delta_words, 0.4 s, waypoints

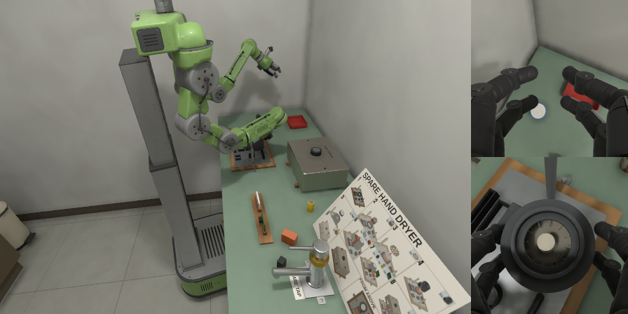R 58 740 1202, -37 77 52, 81 0 58, 94, tips 19 -55 147, 18 55 147, -18 55 147, -18 -55 147. L 203 489 1544, 62 71 34, 48 0 -88, 25, tips 19 20 147, 18 -20 146, -18 -20 147, -18 21 147. Base. Camera 807, -5 58 82, 100 8 0

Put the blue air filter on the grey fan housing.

R left 1 up 20 tipaway 0 open 1t500500500i500500500m500500500 L tipaway 0t500500500i500500500m500499500r500500500 B500500500
